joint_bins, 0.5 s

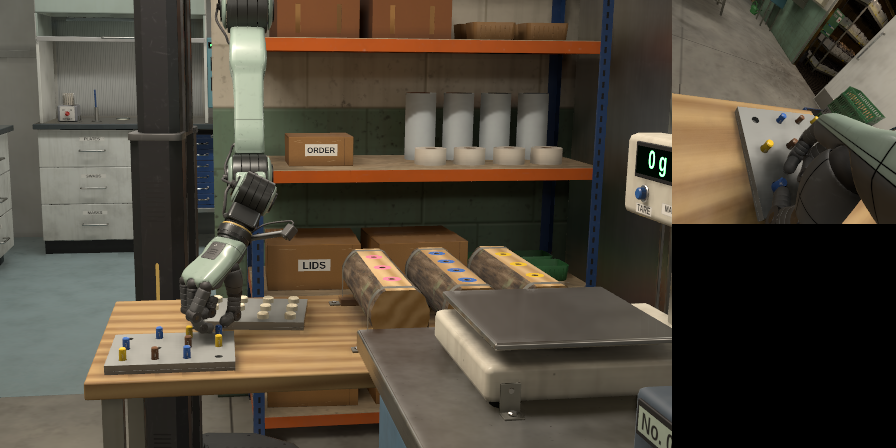R joints 83 17 82 -26 -73 46, 80 -600 826, 0 1 -100, -61 -79 0, 9, tips 22 36 129, 23 77 130, 8 52 89, -13 48 80. Torso joints 705. Base. Camera 294 -2102 1302, 0 98 -18, 100 0 1

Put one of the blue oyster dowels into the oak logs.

128 128 122 127 133 131 2 128 130 128 129 122 128 128 128 128 128 128 128 128 128 128 128
